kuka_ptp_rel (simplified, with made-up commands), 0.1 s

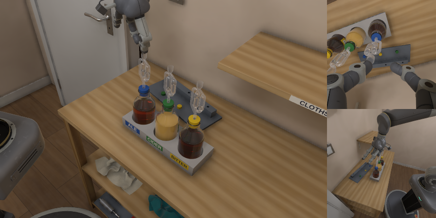R joints 44 3 12 109 -21 69 -92, 469 -264 356, 13 -11 -99, 74 68 2, 34, tips 0 -30 176, 30 124 157, 0 27 178, -30 125 157. Torso joints 769. Base. Camera -238 -528 754, 72 18 -67, 27 -96 3

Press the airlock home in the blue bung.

PTP_REL {A1 -0.46, A2 1.89, A3 0.14, A4 -2.27, A5 -1.64, A6 3.67, A7 -1.01}
GRIP(34.3)
